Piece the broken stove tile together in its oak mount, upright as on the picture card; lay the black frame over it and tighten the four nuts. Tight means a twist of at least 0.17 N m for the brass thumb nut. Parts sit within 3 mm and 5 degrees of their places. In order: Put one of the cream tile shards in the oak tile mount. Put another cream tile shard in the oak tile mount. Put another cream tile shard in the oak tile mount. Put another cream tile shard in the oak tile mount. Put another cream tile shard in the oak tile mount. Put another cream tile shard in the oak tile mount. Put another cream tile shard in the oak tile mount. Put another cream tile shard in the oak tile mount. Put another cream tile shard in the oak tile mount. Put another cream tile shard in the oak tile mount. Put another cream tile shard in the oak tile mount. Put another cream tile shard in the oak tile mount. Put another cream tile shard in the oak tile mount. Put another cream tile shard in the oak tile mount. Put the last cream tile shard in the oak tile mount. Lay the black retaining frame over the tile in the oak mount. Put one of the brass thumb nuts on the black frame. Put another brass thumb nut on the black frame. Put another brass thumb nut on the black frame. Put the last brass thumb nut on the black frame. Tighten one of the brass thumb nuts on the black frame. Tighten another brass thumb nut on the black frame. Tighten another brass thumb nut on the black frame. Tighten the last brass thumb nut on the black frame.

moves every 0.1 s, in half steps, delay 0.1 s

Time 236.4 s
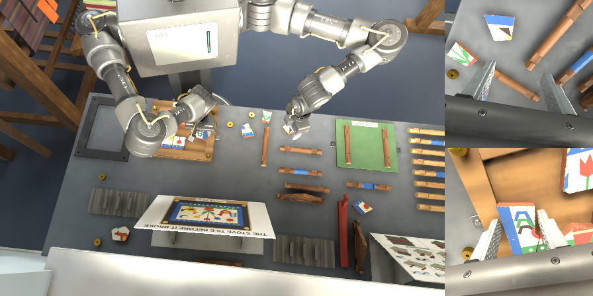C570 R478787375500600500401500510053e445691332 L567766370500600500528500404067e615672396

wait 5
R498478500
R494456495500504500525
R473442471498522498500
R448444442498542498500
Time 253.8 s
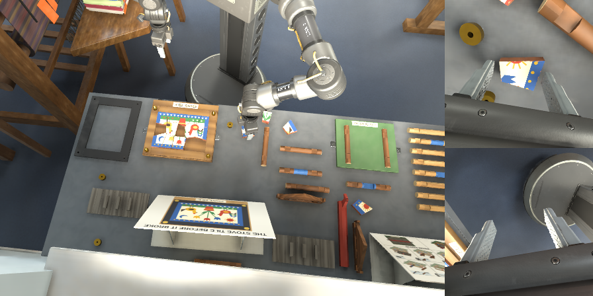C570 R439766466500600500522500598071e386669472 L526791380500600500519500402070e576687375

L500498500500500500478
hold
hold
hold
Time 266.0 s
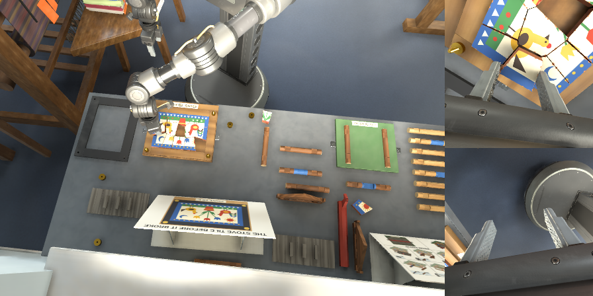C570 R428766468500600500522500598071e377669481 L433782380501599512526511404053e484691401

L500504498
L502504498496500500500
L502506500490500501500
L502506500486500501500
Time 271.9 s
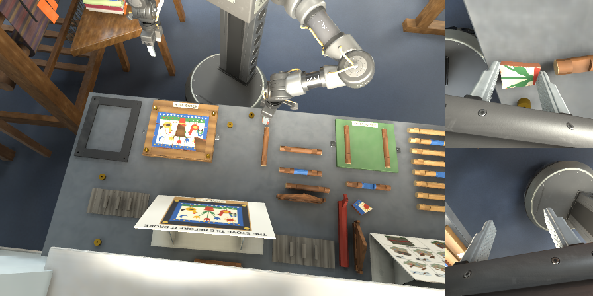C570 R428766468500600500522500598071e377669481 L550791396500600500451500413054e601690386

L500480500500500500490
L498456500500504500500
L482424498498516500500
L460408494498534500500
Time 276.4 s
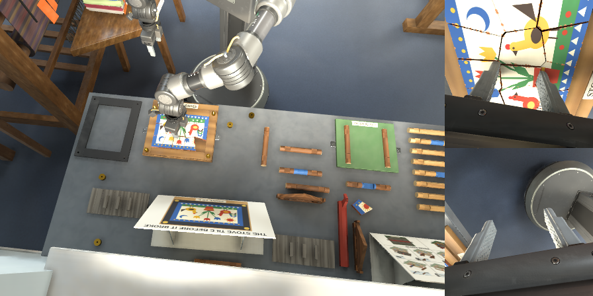C570 R428766468500600500522500598071e377669481 L455786378499600500532501595054e508684383

hold
hold
hold
hold
hold
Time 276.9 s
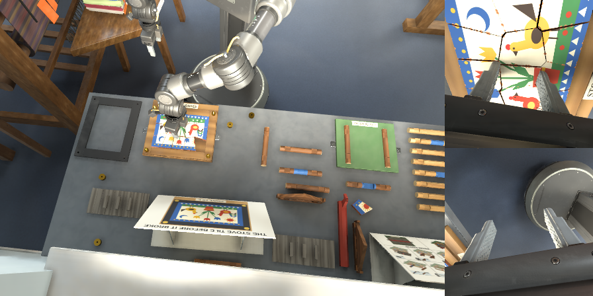C570 R428766468500600500522500598071e377669481 L455786378499600500532501595059e507684383

hold
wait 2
L502476500
L512456501
L550446503
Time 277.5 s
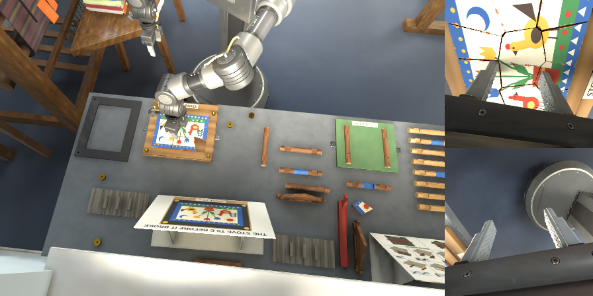C570 R428766467500600500522500598071e377669481 L455785378499600500532500595061e508683383

L594456510
L628472511
L643490513e628476465
L651500516502500498500
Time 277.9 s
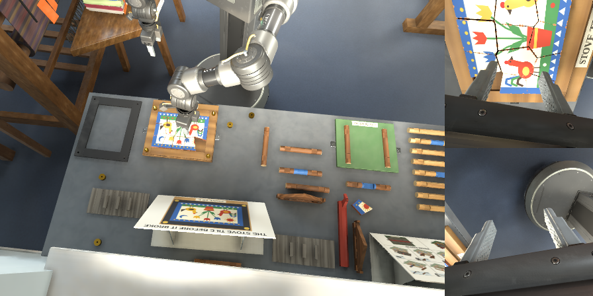C570 R428766468500600500522500598071e376669481 L470776379499600499532501595061e524675377

L649500517
L635500516
L617500512
L586502509e590518501
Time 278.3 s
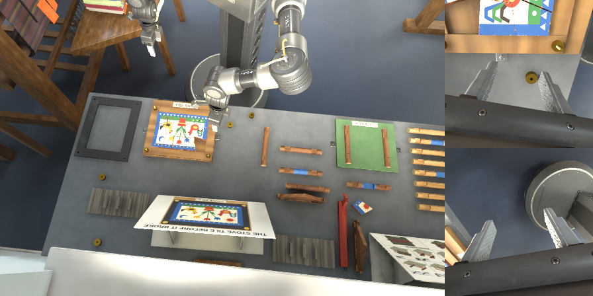C570 R428766468500600500522500598071e376669481 L499776382499600499532501595061e550673372

L558502506e564518503
L530500503e530514503
L510500501e510504501
Le500502500
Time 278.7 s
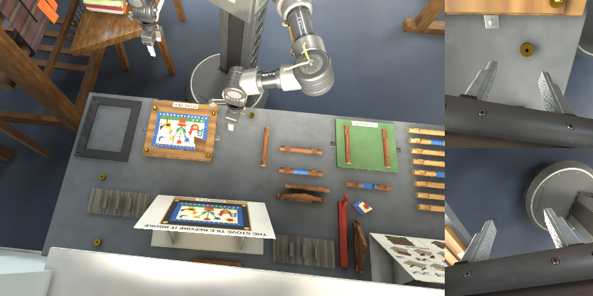C570 R428766467500600500522500598071e376669481 L512776383499600500532500595061e564676373

hold
hold
B502500501
B510500506
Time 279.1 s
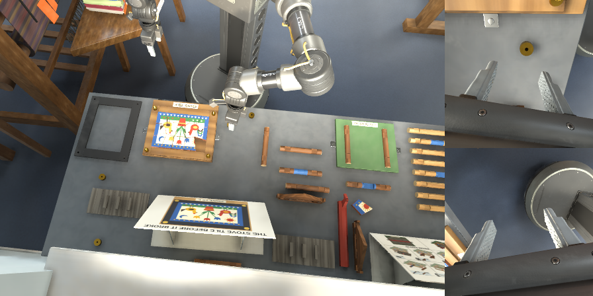C570 R428766468500600500522500598071e377669481 L512776383500600500532500595061e564676373

B521500512
B533501519
B543501526
L500502496 B551501530
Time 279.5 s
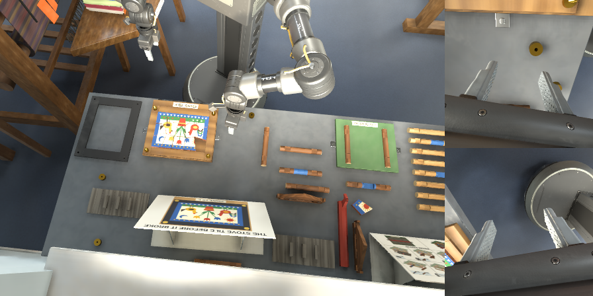C570 R425766459499600500519500598071e373669470 L511775377500600500529501596061e563676368

B558502533
R500500498 B562502536
B566502537
L500502498 B567503538
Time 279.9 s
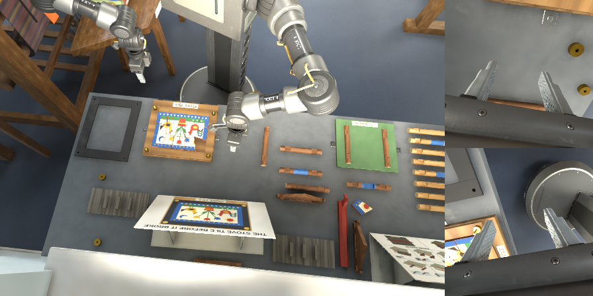C570 R418766430500600500509500600071e365669437 L512775358500600500520500598061e565676354

B567503538
B564502534
B559502531
B552502530
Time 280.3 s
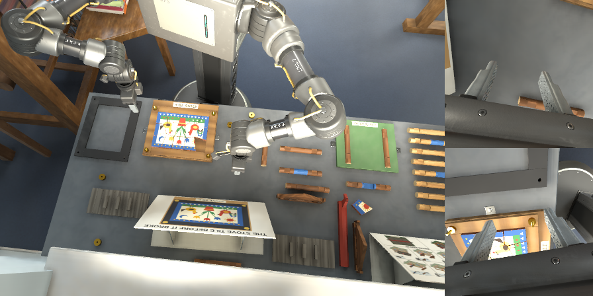C570 R413766396500600500498500600071e360669397 L515776334500600500509500600061e567676337

B544501524
B534501518
R500498504 L498498504 B523501513
R499498506 B512501507
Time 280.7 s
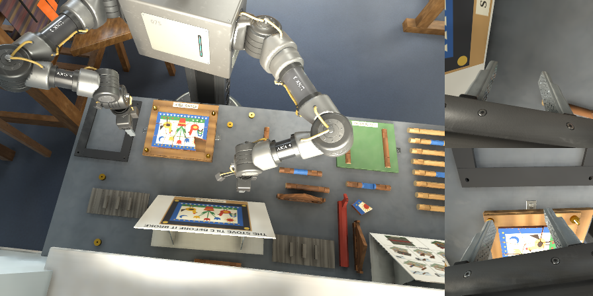C570 R412766373500600500490500600071e359669370 L518776319500600500501500600061e571676326

hold
hold
hold
hold
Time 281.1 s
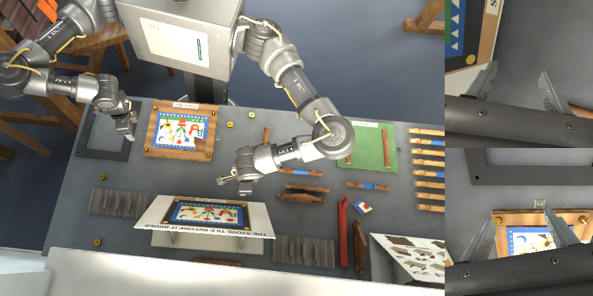C570 R412766370500600500489500599071e359669366 L518776317500600500500500600061e571676324

hold
hold
hold
R488500501 L500478502 B500500500
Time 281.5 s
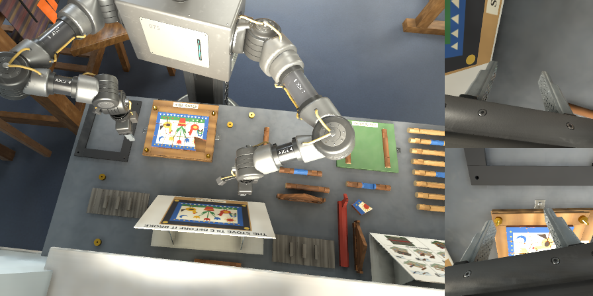C570 R412766370500600500489500599071e359669366 L518776317500600500500500600061e571676324

R474500499 L506458499500500500508
R460500500 L529432495500496500500
R452498499 L557422492500490500500
R458498500 L596440486500484500500
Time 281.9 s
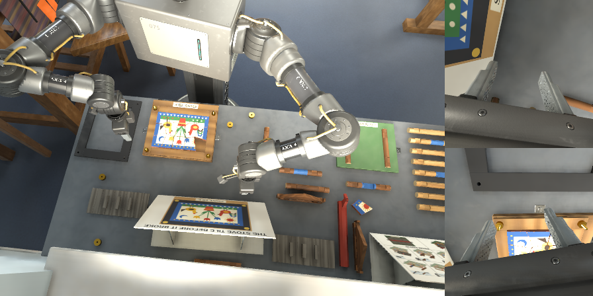C570 R408766370500600500489500599071e354669369 L520769317500600500499500600063e574672326

R472498499 L625472481500480500500
R488500499 L639496478500478500500e598512579
L643502479500476498500e587516577
R498500500 L641500478500476498500e577520576
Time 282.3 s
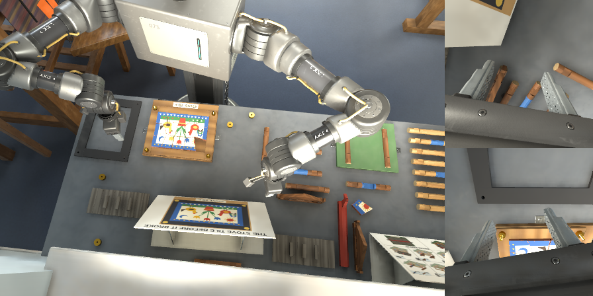C570 R401766370500600500489500599071e348669373 L542761313499600500487500599069e593670340

L639498478500476498500e565524571
L639500478500478498500e554526564
L639500478500478498500e539520552
L641502476500478498500
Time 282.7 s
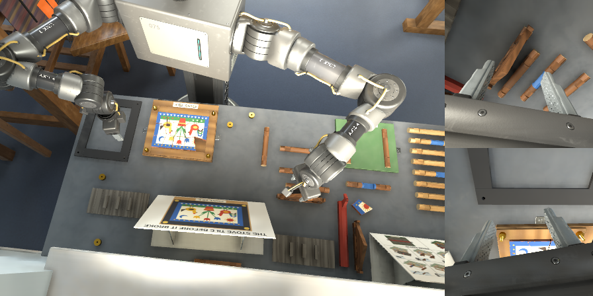C570 R401766370500600500489500599071e348669374 L570761309499600500471500596069e606675354

L639500476500478498500
L639500476500476498500
L641500476498476498500
L641500476498476498500
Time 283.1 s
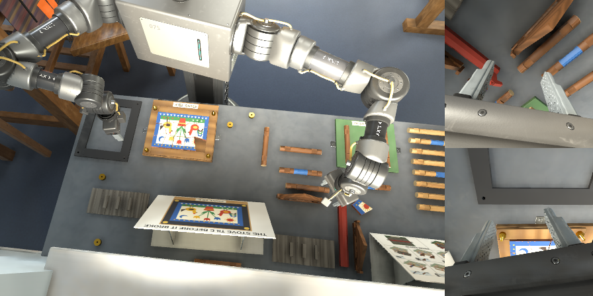C570 R401766370500600500489500599071e348669374 L597761304499600501457499590069e611678361

L639502476498478498500
L629518477500480496500e467498448
L615538480500482496500e453512431
L578562484498488496500e460534442
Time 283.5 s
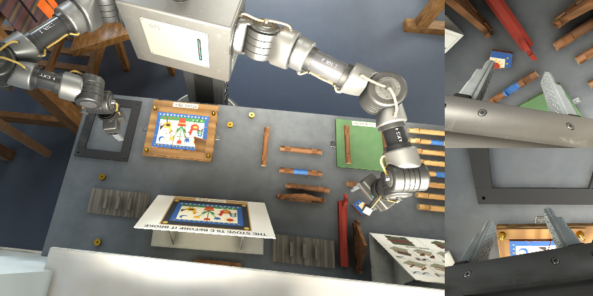C570 R401766370500600500489500599071e348669374 L625762300498600500443499582069e608679356

L539580490e473552465
L511576495e488546485
L502556496e493534493
L498528496
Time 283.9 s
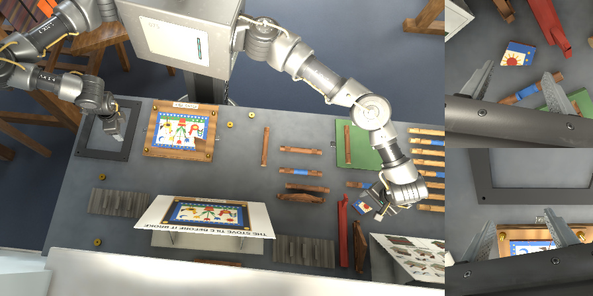C570 R401766370500600500489500599071e348669373 L635776298499600500439500579069e602687347

L498510500500500500500
hold
hold
hold
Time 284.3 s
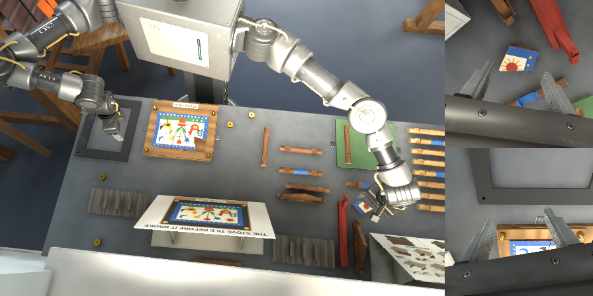C570 R401766370500600500489500599071e348669373 L635780298499600500439500579069e601689347

L500512498
L498526498
L498542498
L498548500
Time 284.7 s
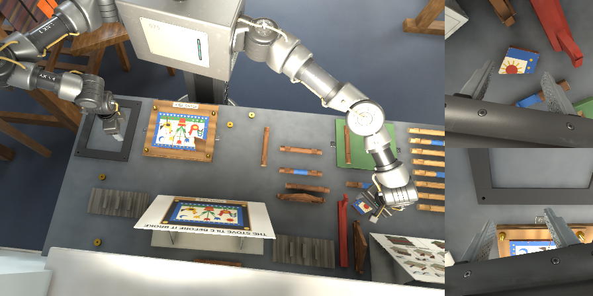C570 R401766370500600500489500599071e348669373 L635783298500600500439500579069e600690346

L498542500
L500530500
L500516500
hold
